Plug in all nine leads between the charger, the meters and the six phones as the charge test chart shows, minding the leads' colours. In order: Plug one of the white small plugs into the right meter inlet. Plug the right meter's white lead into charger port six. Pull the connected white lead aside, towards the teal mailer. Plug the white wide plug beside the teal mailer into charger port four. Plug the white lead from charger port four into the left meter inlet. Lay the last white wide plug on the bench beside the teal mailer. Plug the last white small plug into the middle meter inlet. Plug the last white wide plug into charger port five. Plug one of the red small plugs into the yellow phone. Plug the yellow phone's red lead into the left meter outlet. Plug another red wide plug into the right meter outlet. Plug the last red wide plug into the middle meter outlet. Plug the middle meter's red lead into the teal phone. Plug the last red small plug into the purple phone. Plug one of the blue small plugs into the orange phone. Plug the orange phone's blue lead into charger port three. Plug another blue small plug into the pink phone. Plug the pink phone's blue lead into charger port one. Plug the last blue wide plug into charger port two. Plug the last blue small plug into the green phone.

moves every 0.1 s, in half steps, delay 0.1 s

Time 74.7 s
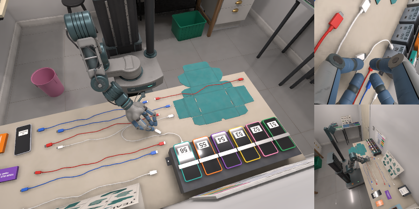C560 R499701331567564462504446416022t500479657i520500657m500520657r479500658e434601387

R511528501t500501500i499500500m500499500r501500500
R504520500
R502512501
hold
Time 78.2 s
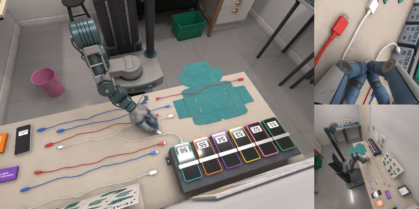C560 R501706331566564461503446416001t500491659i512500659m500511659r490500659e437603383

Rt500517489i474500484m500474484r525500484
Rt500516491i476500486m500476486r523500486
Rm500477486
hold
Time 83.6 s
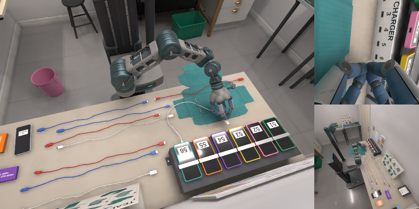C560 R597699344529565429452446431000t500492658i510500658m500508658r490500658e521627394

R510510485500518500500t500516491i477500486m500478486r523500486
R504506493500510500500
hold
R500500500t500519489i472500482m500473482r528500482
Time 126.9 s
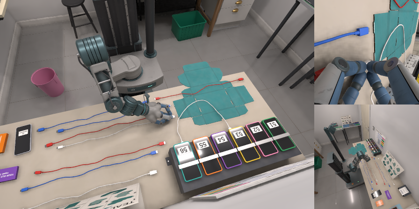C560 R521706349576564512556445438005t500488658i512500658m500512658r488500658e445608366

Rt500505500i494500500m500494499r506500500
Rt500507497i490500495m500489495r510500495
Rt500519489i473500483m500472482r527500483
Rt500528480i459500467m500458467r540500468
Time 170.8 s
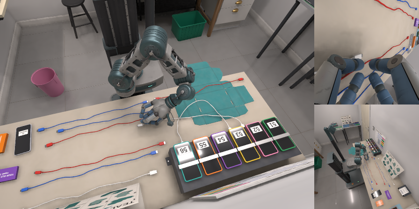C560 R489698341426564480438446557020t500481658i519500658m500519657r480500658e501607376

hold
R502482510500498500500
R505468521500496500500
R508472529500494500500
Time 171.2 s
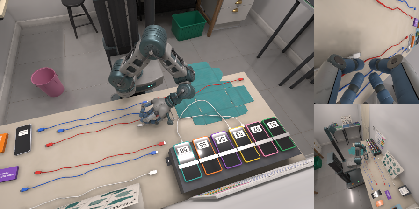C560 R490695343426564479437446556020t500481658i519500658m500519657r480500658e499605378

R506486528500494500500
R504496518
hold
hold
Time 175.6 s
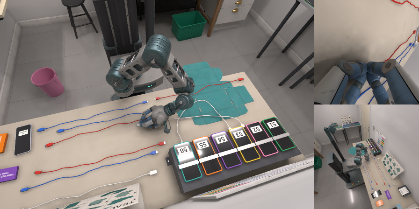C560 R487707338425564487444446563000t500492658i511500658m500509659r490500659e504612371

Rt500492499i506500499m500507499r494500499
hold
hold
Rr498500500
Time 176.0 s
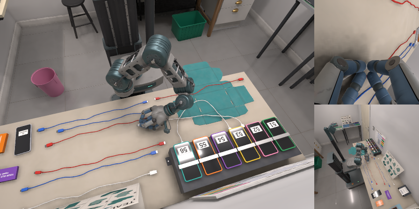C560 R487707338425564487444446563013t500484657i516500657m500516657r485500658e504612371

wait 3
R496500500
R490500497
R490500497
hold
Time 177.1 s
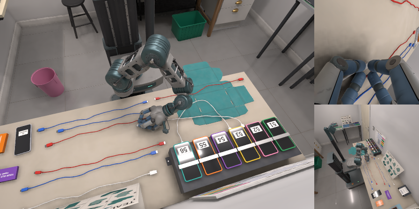C560 R486707338425564487444446563007t500487658i514500657m500513658r487500658e503612371

Rt500505500i495500500m500495500r505500500
Rt500506500i495500500m500494500r506500500
Ri495500500m500494499r507500499
Rt500505499i493500499m500494499
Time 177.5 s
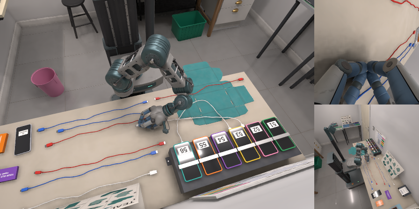C560 R486707338425564487444446563002t500491659i512500659m500511659r489500659e503612371

Rt500509495i489500494m500487493r512500493
Rt500518490i475500485m500474484r526500484
Rt500525484i465500475m500464474r535500474
Rt500522486i469500479m500468478r532500478
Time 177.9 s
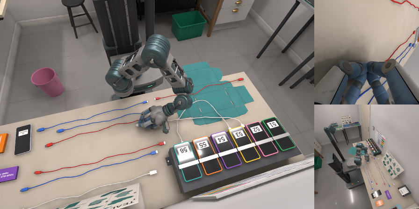C560 R486707338425564487444446563000t500492658i510500658m500509659r490500659e503612371

Rt500516490i477500486m500476485r524500485
hold
hold
hold
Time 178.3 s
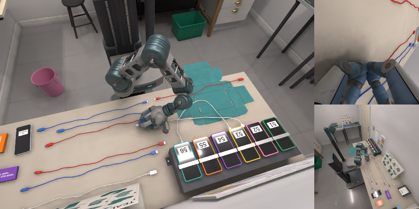C560 R486707338425564487444446563000t500492658i510500658m500509659r490500659e503612371

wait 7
Rt500515491i480500487m500479486r522500486
Rt500506495i490500492m500490492r511500492
Rt500496498i502500497m500503497r498500497
Rt500492499i506500499m500507499r494500499
hold
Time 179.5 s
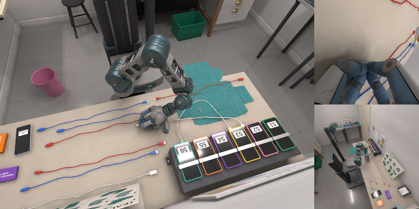C560 R486707338425564487444446563003t500489657i513500657m500511657r488500658e503612371

hold
hold
hold
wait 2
R496500500
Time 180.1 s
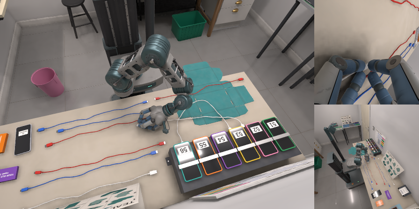C560 R486707338425564487444446563014t500483657i517500657m500516657r484500658e503612371

R489500499
R490502497
Rr499500500
R498500499
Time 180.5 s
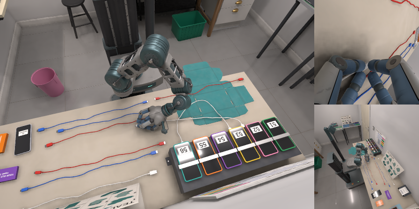C560 R484707337425564487444446563014t500484657i517500657m500516657r484500657e502612370

Rt500504501i496500500m500495500r504500500
hold
Rt500505500i496500500m500495500r505500500
Rt500506500i495500500m500495500r505500500
Rt500506500m500495500r505500500
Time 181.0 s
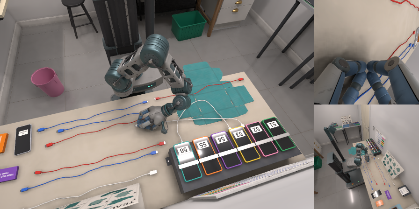C560 R484707337425564487444446563006t500488658i513500657m500512658r488500658e501612370

Rt500506500i495500500m500494500r506500500
Rt500505499i494500499m500494499r506500499
Rt500508498i493500499m500491498r508500498
Ri492500498m500490498r509500498
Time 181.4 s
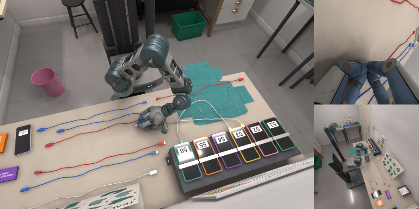C560 R484707337425564487444446563001t500491659i512500659m500511660r489500660e502612370

Ri491500498
Rt500506497m500492496r507500497
Rt500517491i477500487m500475485r523500486
Rt500528482i462500472m500460471r538500472
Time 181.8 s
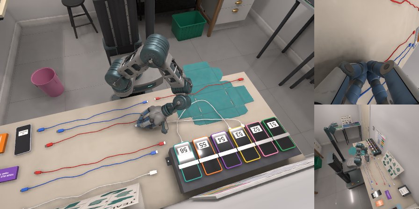C560 R484707337425564487444446563000t500492660i512500661m500510661r490500661e502612370

Rt500535474i453500458m500451457r547500458
Ri454500459m500452458r546500459
Ri454500460
Rt500530480i460500469m500458467r541500468
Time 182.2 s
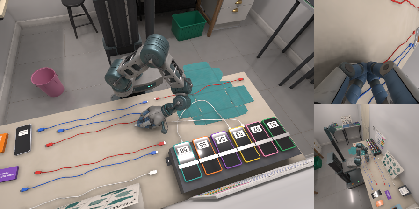C560 R484707337425564487444446563000t500493660i510500660m500508660r491500660e502612370

Rt500525484i467500477m500466475r534500476
Rt500520489i474500484m500472483r527500483
Rt500523486i470500479m500468478r532500478
Rt500526483i466500475m500464474r536500474
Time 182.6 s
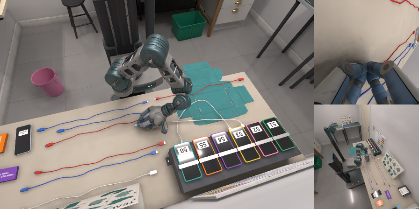C560 R484707337425564487444446563000t500493660i510500660m500508660r491500660e502612370

Rt500529481i462500471m500460470r539500470
Rt500531478i459500467m500457465r543500466
Rt500533475i456500462m500454460r546500461
Rt500535474i454500460m500453458r547500459
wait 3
R500498500
R500494500
R500488500t500534475
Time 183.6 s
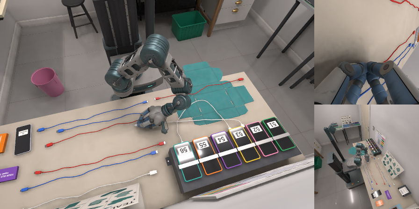C560 R484706337425564487444446563000t500493660i510500660m500508660r491500660e501612371

R503480504t500532477i457500464m500455462r545500462
R505472507t500527482i464500472m500462471r538500471
R509466513t500522487i471500481m500470480r530500480
R511468514t500520489i474500484m500473483r528500483
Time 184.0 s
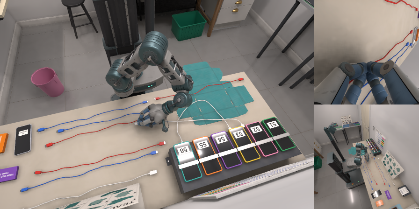C560 R485701339425565487443446563000t500492660i510500660m500509660r490500660e500609372

R508480511t500521487i472500481m500470480r530500480
Rt500503497i495500497m500497497r504500497
Rt500502497
Rr505500497
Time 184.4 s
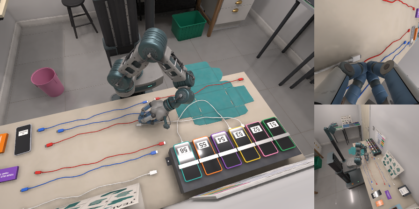C560 R486698340425565487443446563001t500491660i512500660m500511660r488500661e500608373

Rt500511494i483500491m500484491r517500491
Rt500523486i466500477m500467477r534500477
Rt500521487i468500479m500469479r532500479
Rt500514491i477500486m500478486r523500486
Rt500510494i484500490m500485490r516500490
Rt500506496i489500494m500490494r511500494
Rt500505498i492500496m500493496r508500496
Rr508500496
R503486508t500502498i494500496m500495496r505500496
R505470516500502500500t500496498i502500497m500502497r498500497
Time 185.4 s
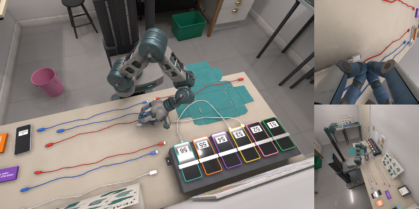C560 R486698340425564487444446563001t500491659i511500660m500510659r489500660e500607374

R508470524500504500500t500489498i509500498m500509498r491500498
R510484530t500489499i510500499m500510499r490500499
R509494522i508500500r492500500
R504498511502502501500i503500500r497500500
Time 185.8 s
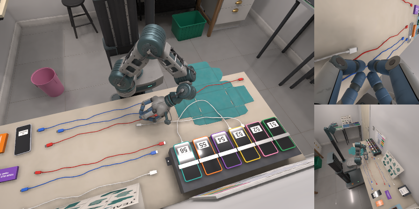C560 R488693345425565488444446564019t500480657i519500658m500518657r481500658e499605377

Rt500500501
Rm500500501
Rt500501500i499500500m500499500
R499504497i498500499r502500499
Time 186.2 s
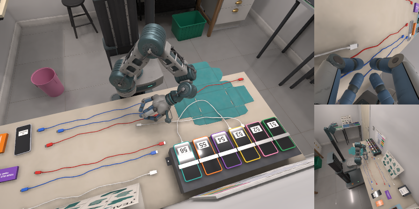C560 R488693346424564490445446564022t500479658i521500658m500521658r479500658e499605376

R496518485500504500500t500509495i486500493m500487493r514500493
R492530471500506500500t500503500i497500499m500497499r503500499
R490540466500508500500t500510495i484500492m500484492r516500492
R491542469498508499500t500516491i475500484m500475484r525500484
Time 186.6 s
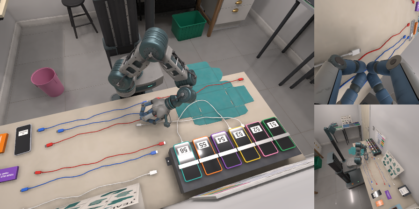C560 R487699341424564493448445566009t500485655i513500654m500513654r487500654e502609372

R491538478t500498501i503500502m500503502r497500502
R491530487500502500500t500496503i505500503m500504502r495500503e500524487
R494522495t500493504i508500505m500507504r492500505
R496514498t500498501i502500501m500501501r498500501
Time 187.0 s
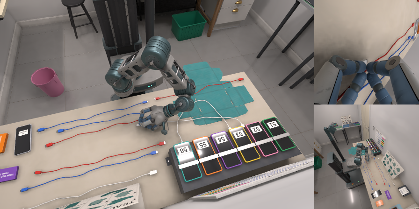C560 R485705338423564495450445567011t500484656i514500656m500514655r486500656e503614369

R500508500t500499501i503500502m500503502r498500502
Rt500505498i493500497m500494497r507500497
Rt500511494i484500491m500484491r516500491
R500500500t500501500i499500500m500499500r501500500
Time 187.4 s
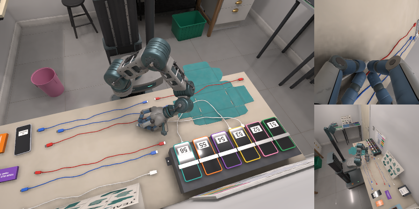C560 R486706338423564494450446567005t500487655i511500655m500512655r489500655e503614369

Rt500503499i494500497m500494497r506500497
Rt500499503i501500503m500501503r499500503
Rt500501502
Rt500502502i499500502m500499502r501500502
Rt500505500i496500500m500496500r504500500
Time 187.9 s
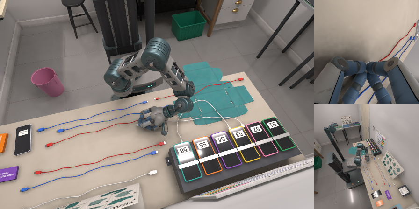C560 R486706338423564494450446567008t500487658i512500657m500513657r488500657e503614369

Rt500506500i495500500m500495500r505500500
Rt500507499i494500500m500494500r506500500
Rm500493499
Rt500512494i485500492m500485492r515500492
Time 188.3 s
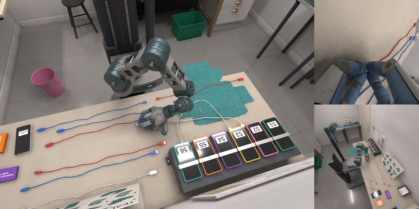C560 R486706338423564494450446567003t500490659i511500659m500512659r490500659e503614369

Rt500521488i471500481m500471481r528500481
Rt500525484i466500475m500466475r533500475
Rt500529480i460500468m500460468r539500468
Rt500530479i459500467m500460467r540500467
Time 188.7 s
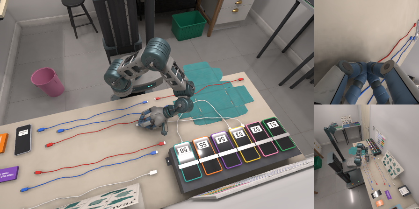C560 R486706338423564494450446567000t500491659i509500658m500509658r491500659e503614369

Ri459500466m500460467r541500466
Rt500531478i459500465m500459466r541500465
Ri458500464m500459465r542500464
Rt500532477m500458464r542500463
Ri457500462m500458463r543500462
hold
Ri457500463
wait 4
R500498500
R500492500
R500486500
R503478504
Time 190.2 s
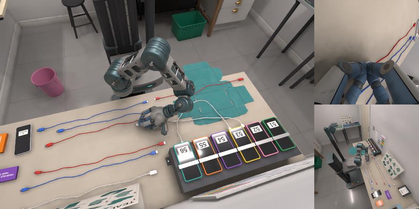C560 R486705338423564494450446567000t500491659i508500658m500509658r491500659e502613369

R507472508
R512468513
R513468513
R509480509500500500500
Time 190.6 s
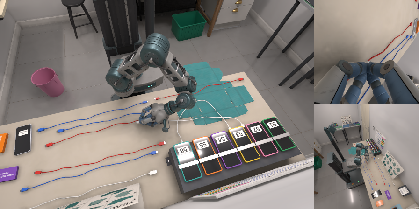C560 R488699340424564494449446567000t500491659i508500658m500509658r491500659e502610371

hold
hold
R511494501500492500500
R523486503500484500500
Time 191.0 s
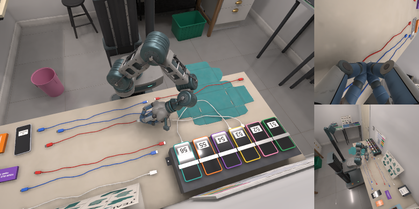C560 R489697341424565493448446566000t500491659i508500658m500509658r491500659e502609372

R534482504499476502500
R538480504499472502500
R541478503500470500500
R543478504500470500500
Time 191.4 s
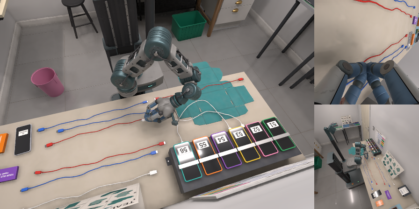C560 R497693341427564478436446555000t500491659i508500658m500509658r491500659e505607378

R543482504500470500500
R546482506500470500500
R546484506499470502500
R549488505499470502500
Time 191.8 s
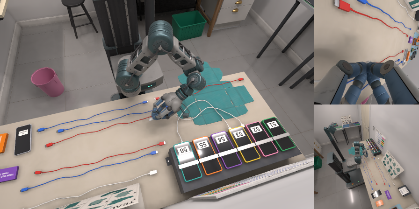C560 R506689341433564463426446540000t500491659i508500658m500509658r491500659e508605383

R552492504500470500500
R553494506500470500500
R557496507500470500500
R562500507500470500500
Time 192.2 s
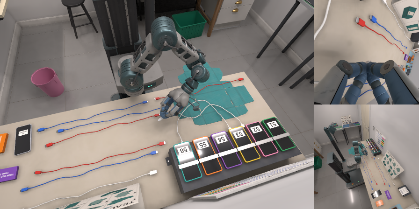C560 R518688342442564449419446523000t500491659i508500658m500509658r491500659e511605388

R566502507500470500500
R568502507500470500500
R571500507500470500500
R573502506498470499500
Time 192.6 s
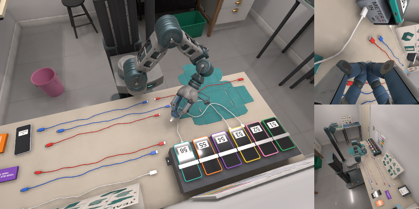C560 R533688343454564438416445505000t500491659i508500658m500509658r491500659e516606393

R574502504498470499500
R574502504501470498500
R571504502501470498500
R568504499500468500500
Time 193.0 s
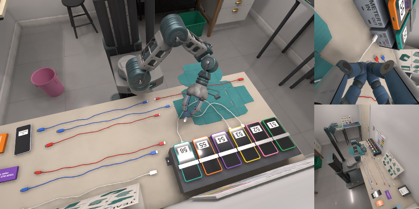C560 R548689344469564430417446487000t500491659i508500658m500509658r491500659e521608396

R564504497500468500500
R561504495500470500500
R555508492499470497500
R550512489499470497500
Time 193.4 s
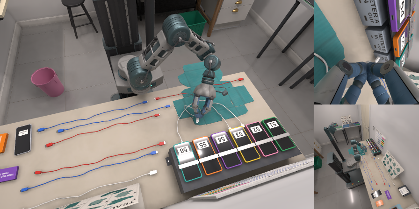C560 R562690343485564425422445469000t500491659i508500658m500509658r491500659e523609397

R547516488500468500500
R545520487500468500500
R544522484501468498500
R540524482501470498500
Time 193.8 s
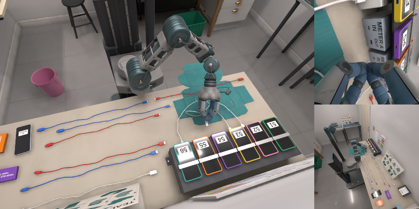C560 R572694340502564423431445453000t500491659i508500658m500509658r491500659e523610396

R538526483500470500500
R538528483500470500500
R530524486501474498500
R520518488501482498500
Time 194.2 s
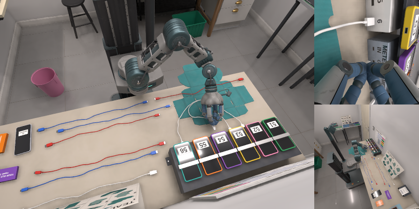C560 R580699336517564425442445440000t500491659i508500658m500509658r491500659e523611393

R510510494501490498500
hold
hold
hold
